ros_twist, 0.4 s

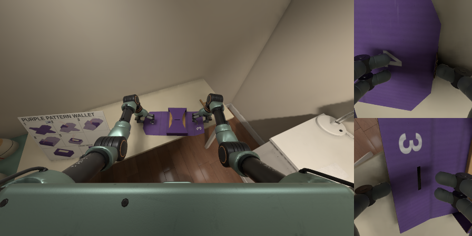R 571 -164 33, 0 21 -98, 3 98 21, 54, tips 0 -36 134, 12 35 135, -12 35 135. L 582 221 11, -1 -19 -98, 3 98 -19, 56, tips 0 37 134, 12 -36 135, -12 -36 135. Base. Head 0 57. Camera 125 0 765, 54 0 -84, 0 -100 0

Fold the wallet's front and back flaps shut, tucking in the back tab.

right_twist: {linear: {x: -0.001, y: 0.030, z: 0.028}, angular: {x: 0.00, y: 0.00, z: 0.00}}
right_gripper: {position: 0.054}
right_thumb: {thumb_x: 0.000, thumb_y: 0.000, thumb_z: 0.000}
right_index: {index_x: 0.000, index_y: 0.000, index_z: 0.000}
right_middle: {middle_x: 0.000, middle_y: 0.000, middle_z: 0.000}
left_twist: {linear: {x: 0.000, y: -0.011, z: 0.000}, angular: {x: 0.00, y: 0.00, z: 0.00}}
left_gripper: {position: 0.056}
left_thumb: {thumb_x: 0.000, thumb_y: 0.000, thumb_z: 0.000}
left_index: {index_x: 0.000, index_y: 0.000, index_z: 0.000}
left_middle: {middle_x: 0.000, middle_y: 0.000, middle_z: 0.000}
cmd_vel: {linear: {x: 0.000, y: 0.000}, angular: {z: 0.000}}
head: {pan: 0.00, tilt: 0.00}
